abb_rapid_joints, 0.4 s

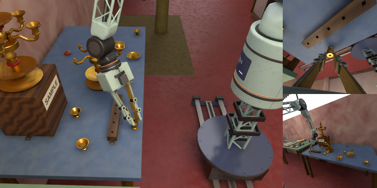R joints -12 61 102 37 42 -159, 656 273 66, -38 33 -87, -66 -75 0, 29. Torso joints 217. Base. Camera 595 912 784, 3 -74 -67, -100 -4 0
MoveAbsJ [-12.1,61.5,101.8,36.7,42.0,-159.3], vmax, fine, tool0;
g_MoveTo 28.9;
Set_torso [217.3];
Set_base [0.0,0.0,0.0];

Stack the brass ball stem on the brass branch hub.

MoveAbsJ [-12.0,60.7,102.3,36.7,42.2,-159.3], vmax, fine, tool0;
g_MoveTo 0.0;
